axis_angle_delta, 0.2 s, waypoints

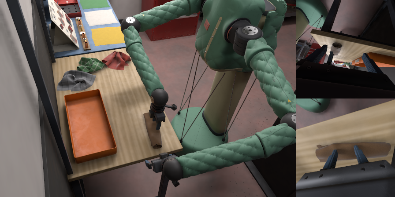R 592 356 889, 0 -1 -100, 0 100 -1, 52. L 668 601 938, 0 -67 -74, 100 0 0, 110. Base. Camera 966 1176 2011, -25 -65 -72, -95 31 5

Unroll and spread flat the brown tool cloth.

right position: 0.0 -0.1 -0.2
left position: 0.0 0.0 0.0
base: 0.0 0.0 0.0
